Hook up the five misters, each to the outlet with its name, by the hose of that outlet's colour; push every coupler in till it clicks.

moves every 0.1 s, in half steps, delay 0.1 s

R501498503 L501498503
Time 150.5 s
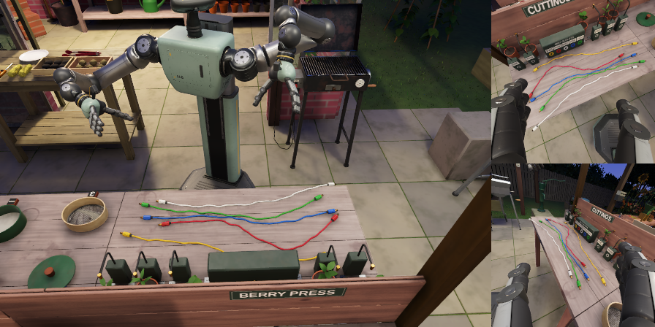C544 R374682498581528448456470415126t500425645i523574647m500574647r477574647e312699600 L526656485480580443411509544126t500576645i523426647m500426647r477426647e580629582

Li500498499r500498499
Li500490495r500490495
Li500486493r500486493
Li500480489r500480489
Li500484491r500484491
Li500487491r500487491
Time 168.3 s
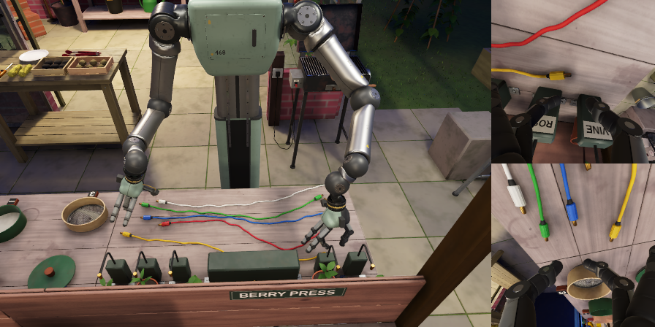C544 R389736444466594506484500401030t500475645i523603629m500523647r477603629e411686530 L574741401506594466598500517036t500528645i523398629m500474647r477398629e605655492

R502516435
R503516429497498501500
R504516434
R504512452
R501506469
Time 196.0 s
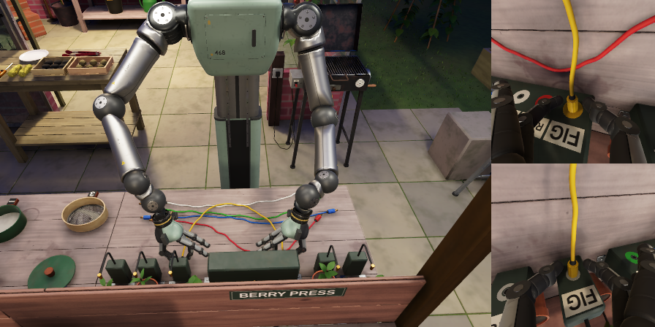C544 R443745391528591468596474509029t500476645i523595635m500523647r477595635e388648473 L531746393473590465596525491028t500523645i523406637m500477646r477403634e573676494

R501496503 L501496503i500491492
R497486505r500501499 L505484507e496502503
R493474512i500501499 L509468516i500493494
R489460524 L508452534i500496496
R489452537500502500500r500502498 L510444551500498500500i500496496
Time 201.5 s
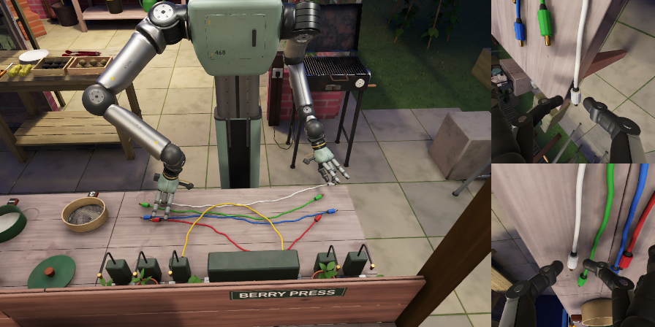C544 R416751460466594500498500400029t500476645i523602629m500522647r477601631e383640471 L590755489532578446470562572029t500524645i523398629m500477647r477397629e555664597

R500514500t500504500m500495500 L499512490t500496500
R501506498t500504500m500495500 Lt500496500m500505500
R502500496t500504500m500495500 Lt500496500m500505500
Rt500504500m500495500 Lt500496500m500505500
Rt500504500m500495500 Lt500499500m500501500
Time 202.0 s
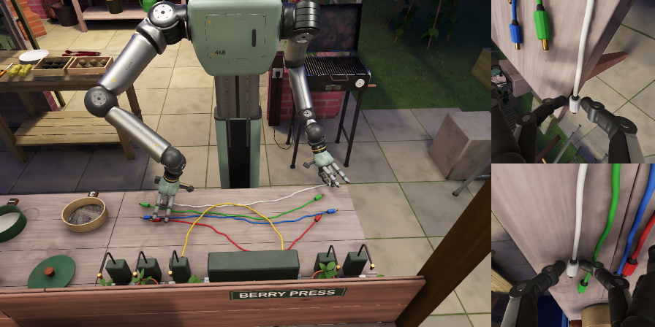C544 R416754460466594500498500400017t500480645i523602629m500516647r477600631e384642471 L590758487531578446470562572019t500520645i523398629m500483647r477397629e555666594

Rt500504500m500495500 Lt500496498i500502502m500508496r500501501
Rt500508497i500498502m500487494r500501499 Lt500496498i500504504m500508496r500502502
Rt500516493i500496504m500474486r500498502 Lt500494498i500505504m500509497r500503503
Rt500523488i500494505m500464477r500495504
Rt500518491i500494505m500473485r500493506 Li500502501r500502502
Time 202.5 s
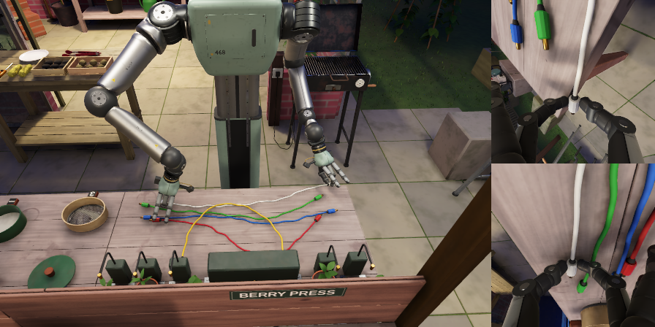C544 R416754460466594500498500400011t500483645i523601630m500512646r477600632e384642471 L590757487532578446470562572014t500518644i523400632m500486645r477399631e555666594

Rt500511495i500494505m500483492r500492506 Lt500496499i500502501
Rt500509496i500494505m500485493r500493505 Lt500498500i500500501m500504499
Rt500510496i500493505m500484493r500494504 L502500501t500501500i500499500m500500499r500499499
L501500503497504496500m500499500r500499499
Ri500495503r500496502 L501500503494508490500t500501500m500499500
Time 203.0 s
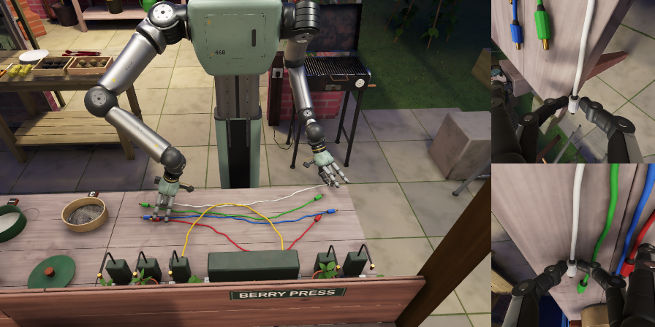C544 R416754460466594500498500400011t500483644i523594637m500512646r477590639e384642471 L590757487531578446470562572014t500517644i523402633m500486646r477401632e555666595

Rt500513495i500494504m500480491r500496502 L499498502491512484500t500501500m500498500
Rt500515494i500493504m500476488r500496502 L501498503490514481500t500501500i500501500
Rt500518492m500473485r500495503 L501498503492512486500
Rt500520491i500495503m500470483r500495503 Lt500501499i500500499
Rt500522489i500494503m500467480 Li500499499
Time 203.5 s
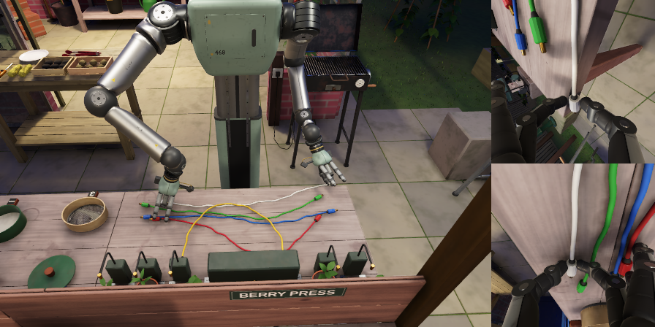C544 R416754460466594500498499400010t500484644i523588640m500511646r477586641e383642471 L590757487535570437485570570018t500519644i523403634m500484646r477402633e555664596

Rt500523489m500466479
Lt500498501i500495496m500501501r500495496
Ri500494503 Li500495496m500503501
hold
Ri500494503 Lt500502500m500504500
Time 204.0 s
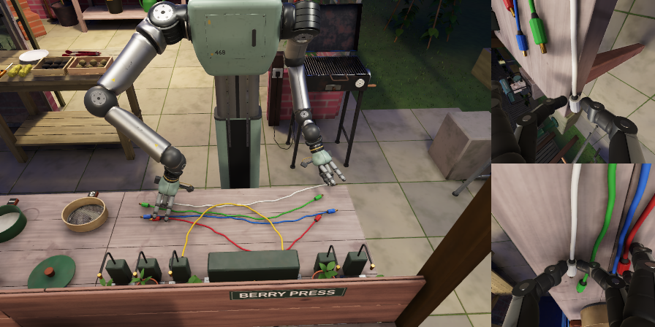C544 R416754460466594499498499400009t500484644i523585642m500511646r477583643e383642471 L590757487535569437486570570017t500519644i523400631m500484646r477399631e555664596

Lt500503500m500505500
Ri500494503 L500500500m500505500
Lm500505500
Lt500499500m500501499
Lt500494498i500502502m500508496r500502502
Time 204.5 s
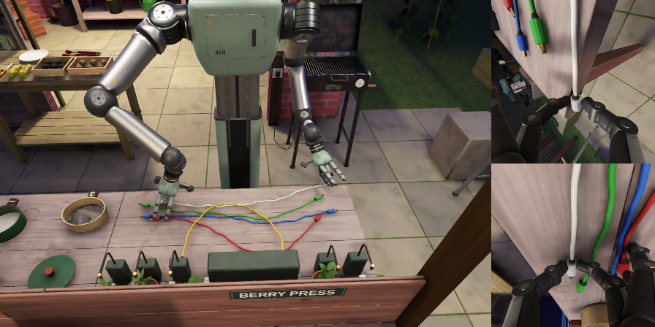C544 R416754460466594499498499400009t500484644i523582643m500511646r477583643e383642472 L590757487535569437486570569015t500522645i523398629m500489647r477397629e555664596

Li500504503r500503503
Lt500493498i500505505m500510496
Li500506505m500511496r500503503
Lt500493498i500505504m500512495r500503502
Lt500493498m500514494r500503502
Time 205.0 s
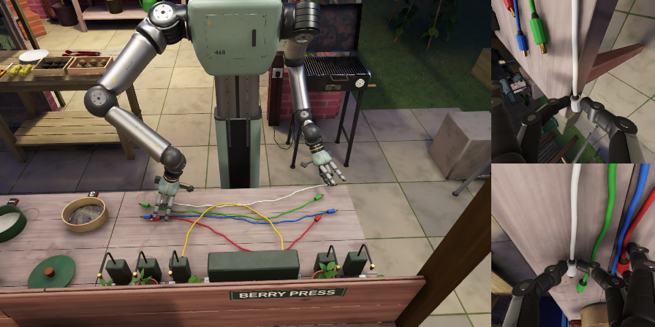C544 R416754460466594499498499400009t500484644i523582643m500511646r477583643e383642472 L590757487535569437486570569012t500520644i523402633m500490646r477400632e555664596

Lt500492497i500503502m500515493r500502502
Lt500491497i500503502m500516492r500505504
Li500504502m500517492r500506504
Lt500490497i500504502m500519492r500503502
Lt500489496i500503502m500520490r500502501
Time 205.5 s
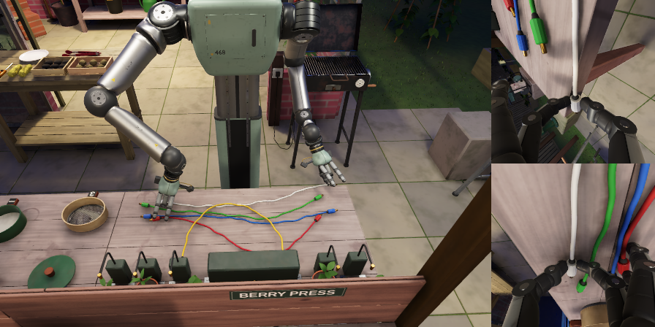C544 R416754460466594499498499400009t500484644i523582643m500511646r477583643e383642472 L590757487535569437486571569011t500519644i523408637m500490646r477406636e555664596

Li500502502m500521490r500503502
Lt500488496i500502502m500522489r500505503
Lt500487495i500503502m500523488
Lt500486495m500524487r500504502
Lt500486494i500502501m500525486
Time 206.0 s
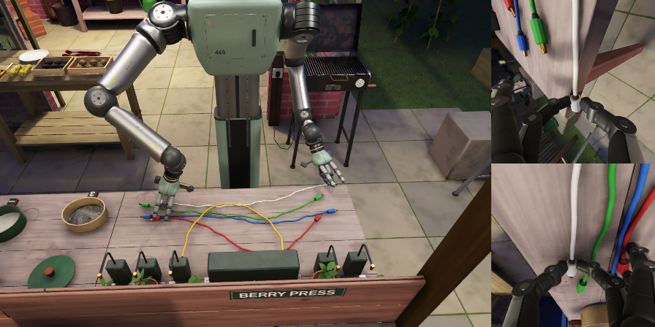C544 R416754460466594499498499400009t500484644i523582643m500511646r477583643e383642472 L590757487535569437486571569010t500518644i523411640m500490646r477411639e555664596

Lt500485494i500502501m500526486r500503502
Lt500484493i500502501m500527484
Li500503501m500528483r500502502
Lt500483493i500503502m500529483r500503501
Lt500482492m500530482r500503501
Lt500481492i500502501m500531481
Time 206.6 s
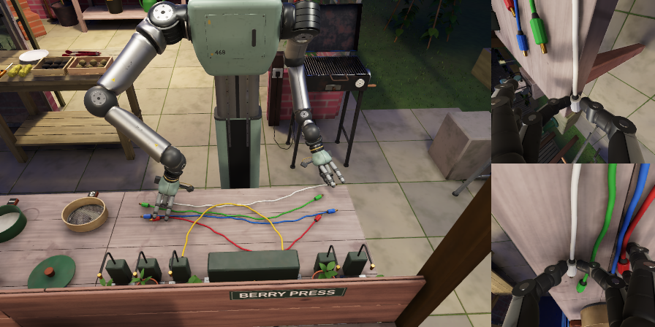C544 R416754460466594499498499400009t500484644i523582643m500511646r477583643e383642472 L590757487535569437486571569010t500518644i523416642m500491646r477415642e555664596

Lt500481491i500503501m500532480r500502501
Lt500480491m500533479r500502501
Lt500479490i500502501m500534478r500503502
hold
Li500502501m500535477r500502501
hold
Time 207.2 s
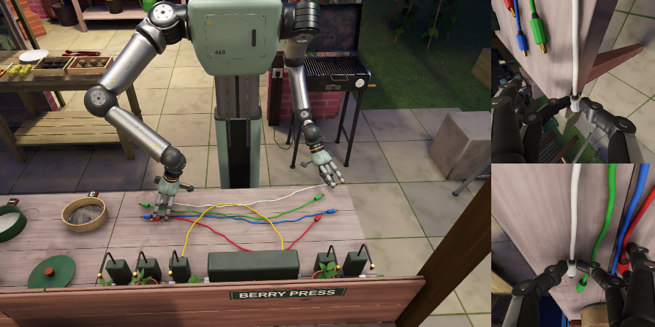C544 R416754460466594499498499400009t500484644i523582643m500511646r477583643e383642472 L590757487535569437486571569009t500517644i523420644m500491646r477420644e555664596

hold
hold
hold
Li500502501r500501500
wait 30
R500490504502496501500 L498486504501504498500
R499476502500490500500 L494466503502508496500
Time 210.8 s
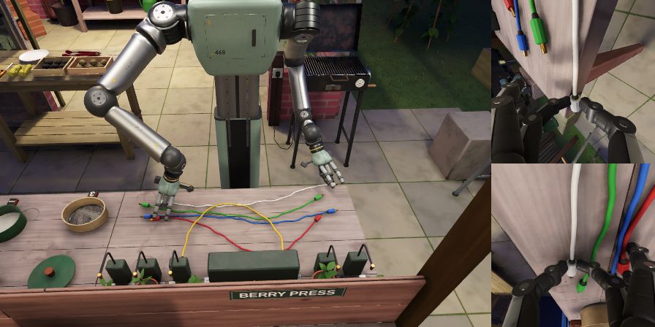C544 R416754460466594499498499400009t500484644i523582643m500511646r477583643e383642472 L590757487535569437486571569009t500517644i523422645m500491646r477422645e555664596

R496462498499482497500t500521490m500469482 L488446498503514495500
R493454496499476497500t500515494i500497501m500477489r500498501 L480434491504522493500
R485452494497472496500t500510496i500497501m500484493 L466438479505530491500
R479454488496468495500i500498501 L455450466505534491500
R472460485496466495500i500501500e451452528 L449460456506536489500
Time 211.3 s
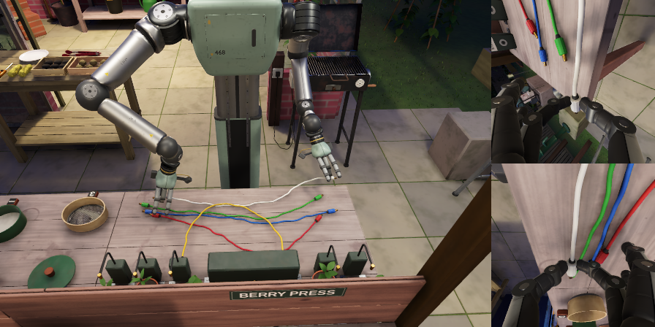C544 R414744459469595492516497401010t500484644i523577645m500511646r477581644e377635473 L585744485528570434502568573009t500518644i523423645m500491646r477422645e560658601

R468466483495464497500t500512495m500482491e448454535 L445466454506536489500
R469470481495466497500t500514494m500478489 L445470454506534489500
R468472480496466495500t500511496m500484492 L445470451506536489500
R469476478496464495500t500513495m500480490 L445474451505536491500
R471478477496464495500t500516494m500477488 L445478451505534491500
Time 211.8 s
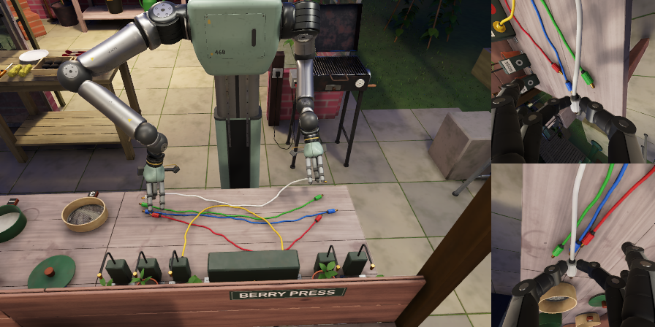C544 R406735453476595479547492412010t500484644i523578645m500511646r477580645e363624484 L570734472513572431533562571009t500518644i523423645m500491646r477422645e568661597

R474482472496464495500t500518492m500473485 L444484448506536489500
R478488470494466494500t500520491m500470483 L442488448508536490500
R480492466494466494500t500522489m500467480 L441494445508534490500
R484496464496464495500t500521490m500469482 L438500443506534489500
R486502460496464495500t500518492i500499500m500474486 L434506441506536489500
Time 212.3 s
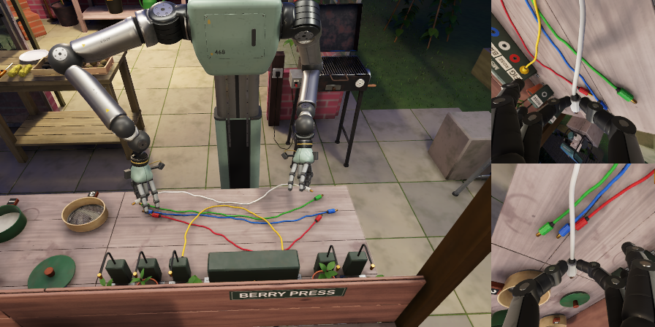C544 R399731445489595470572487432009t500484644i523578645m500511646r477580645e354617497 L554731458498575434560554559009t500518644i523423645m500491646r477422645e575670583

R487506457494464494500t500516493m500476487 L435510439508536490500
R491510454493464496500t500510496i500498500m500484493 L435512439508536490500
R494514453495464497500i500499500 L435512439508536490500
R494516453496464495500i500501500e509502480 L435514439507536492500e479536406
R493514450494466494500 L435514439507534492500e467532406
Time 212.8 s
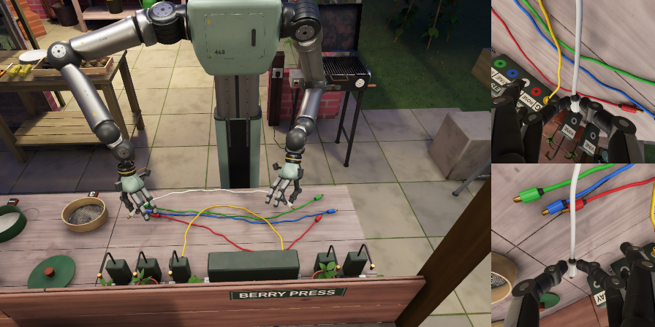C544 R396734432504593464590481460010t500484644i523576646m500511646r477580645e353617499 L535734441485580442582543538009t500518644i523423645m500491646r477422645e577681559

R493512450493466496500 L433514440508534490500e463526402
R494514453495466497500 L433512440506536489500e458520399
R495516451496464495500 L434512438506536489500
R493514450496466495500 L435512439508534490500
R494514449495466497500 L435512439508534490500
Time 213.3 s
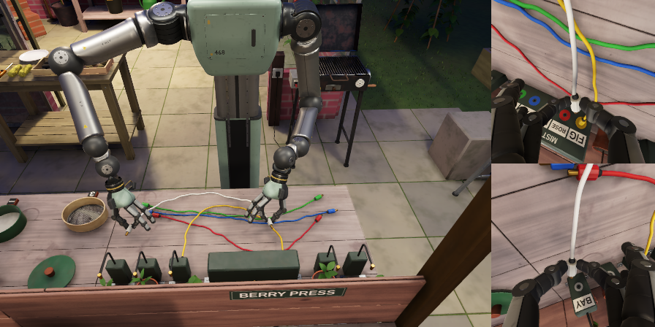C544 R394739418519591464597476492010t500484644i523577646m500511646r477580645e357618492 L517738424476585453594532510009t500518644i523423645m500491646r477422645e567688533

R495518447495468497500 L437516440507534492500
R497526448496478498500 L458526440505524496500
R499532452498488499500 L480532445502512496500
R504522459 L495522456
R505506471 L501508469500502500500
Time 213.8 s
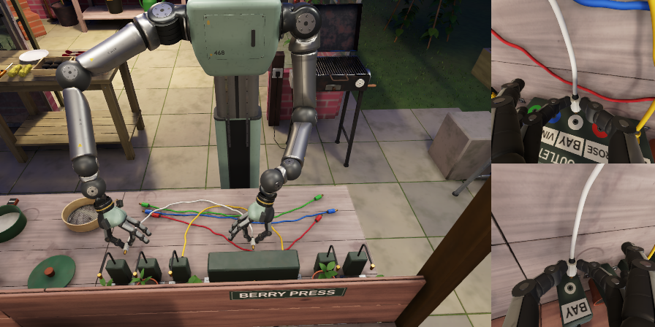C544 R393745403530590468595474516010t500484644i523577646m500511646r477580645e366625481 L503745408472589464596525488009t500517644i523423645m500491646r477422645e558685508

R502498488 L503500486
hold
hold
hold
L502500501
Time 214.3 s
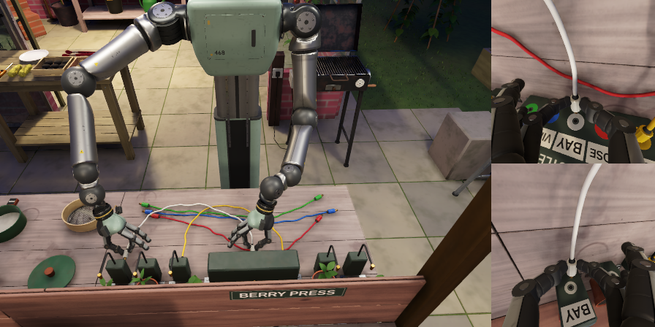C544 R393747399530590467595474516010t500484644i523577646m500511646r477580645e369627478 L503746403472589464596525487009t500518644i523423645m500491646r477422645e557683503

hold
hold
R502496501
hold
hold
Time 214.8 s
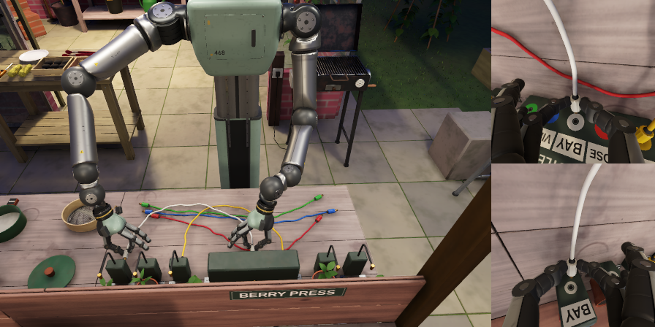C544 R393747399530590467595474516010t500484644i523577646m500511646r477580645e369627478 L503746403472589464596525487009t500517644i523423645m500491646r477422645e557683503

R504498502
hold
R502494496 L502496496
R502490485503502499500 L501494487502498501500
R503490479 L499492481
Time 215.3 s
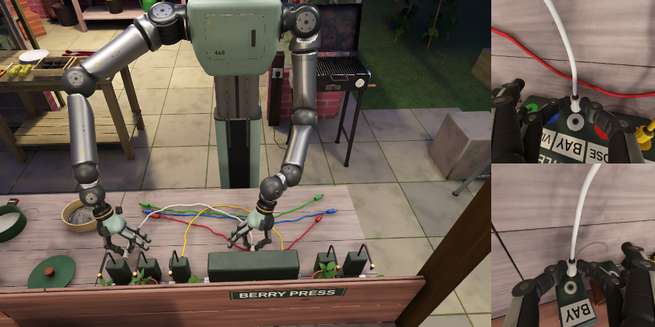C544 R393746399530590467595474516010t500484644i523577646m500511646r477580645e369627477 L503746403472589464596525488009t500518644i523423645m500491646r477422645e557683502

R503492481504502502500 L499492481
R502494485 L502496485
R502494488 L502496488500498500500
R503496490 L502498492
R502496492 L502498492
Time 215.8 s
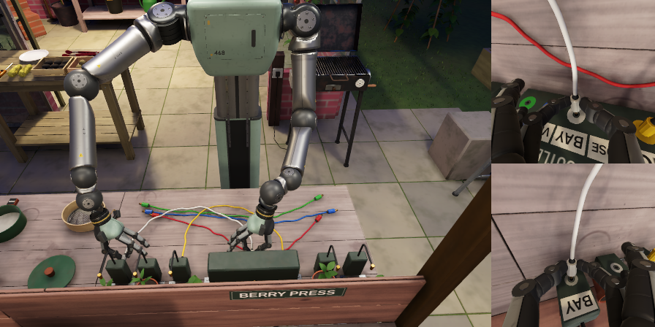C544 R394745393529590469595474514010t500484644i523577646m500511646r477580645e373627473 L503745397472589465596526489009t500518644i523423645m500491646r477422645e555681498

R500498491500500500500 L501498489
R503498490 L501498489
R502498492 L501498494
R503496495t500513495m500480490r500500499
Rt500516494m500476488
